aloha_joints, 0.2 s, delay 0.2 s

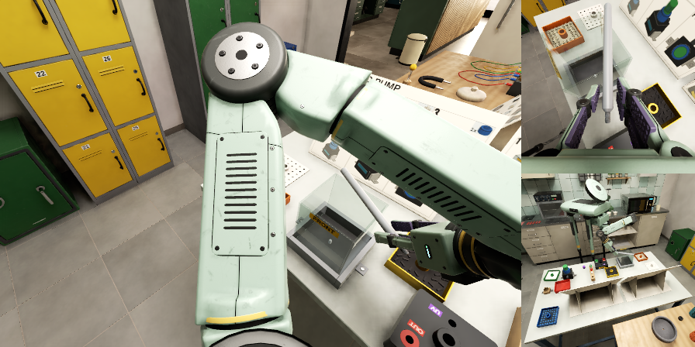R joints -9 121 77 138 83 107 -143, 486 -241 167, 61 16 -78, 26 -97 0, 28. Torso joints 603. Base. Head 0 44. Camera 238 0 557, 73 0 -69, 0 -100 0
[-0.157, 2.112, 1.350, 2.409, 1.448, 1.864, -2.495, 0.24, 0.603, 0.000, 0.000, 0.000, 0.000, 0.759]

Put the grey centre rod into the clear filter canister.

[-0.086, 2.111, 1.407, 2.433, 1.508, 1.931, -2.563, 0.24, 0.603, 0.000, 0.000, 0.000, 0.000, 0.759]
